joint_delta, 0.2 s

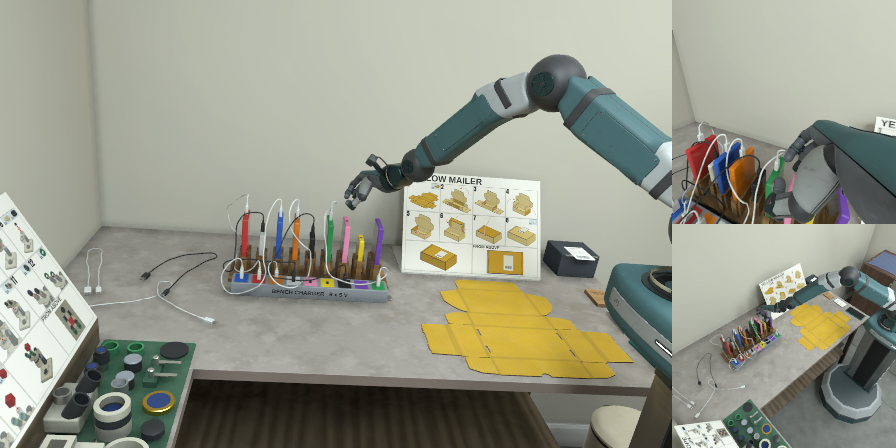R joints 52 55 80 -10 48, 550 -581 244, 61 -6 -79, 2 -100 9, 15, tips 17 26 107, 17 68 108, 6 44 74. Torso joints 767. Base. Camera 695 742 707, -9 -93 -37, -99 6 10

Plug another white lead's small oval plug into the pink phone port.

R477511536465475501t500500500i500500500m500500500 B500500500
